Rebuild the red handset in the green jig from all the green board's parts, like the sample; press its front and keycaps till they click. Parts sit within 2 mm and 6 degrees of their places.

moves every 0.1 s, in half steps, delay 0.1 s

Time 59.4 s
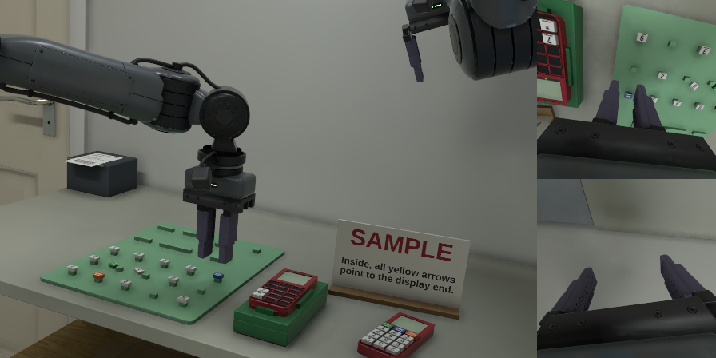C514 R578511518539591516410534527094e563494425 L485585474500600500408500540024e411509433

L429510569
L431512567
L444512556
L461512539
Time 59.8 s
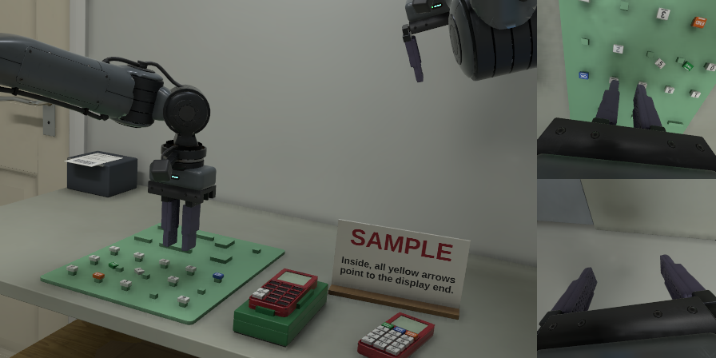C514 R578511518539591516410534527094e563494425 L470587489500600500408500540024e408509432

L481516521
L493522508
L500516500
hold
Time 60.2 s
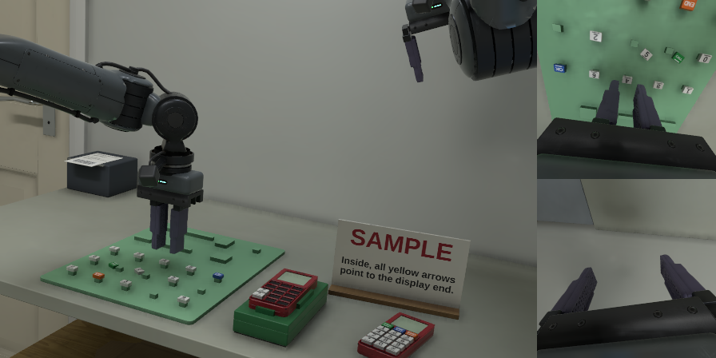C514 R578511518539591516410534527094e563494425 L466591493500600500408500540024e407509435

hold
hold
L500510500
L500522500
L498520502
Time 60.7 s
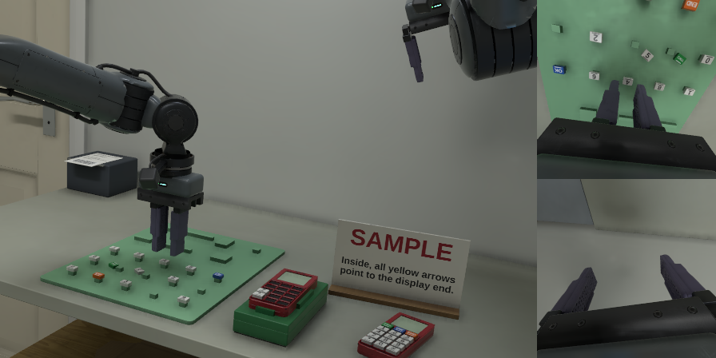C514 R578511518539591516410534527094e563494425 L466592493500600500408500540024e407508436

L500512500
L500506498
hold
L500500500
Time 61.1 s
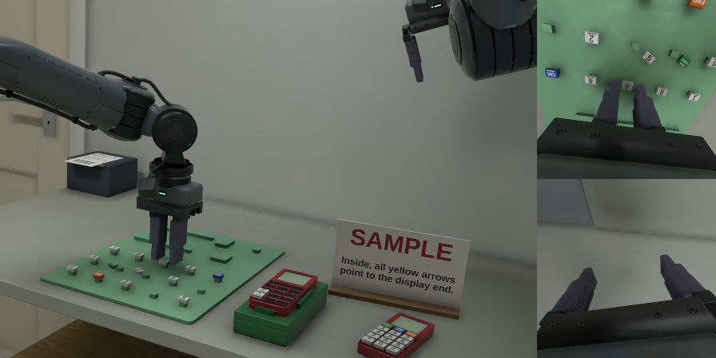C514 R578511518539591516410534527094e563494425 L466595493500600500408500540024e406508438

L500500500500500500485
hold
hold
hold
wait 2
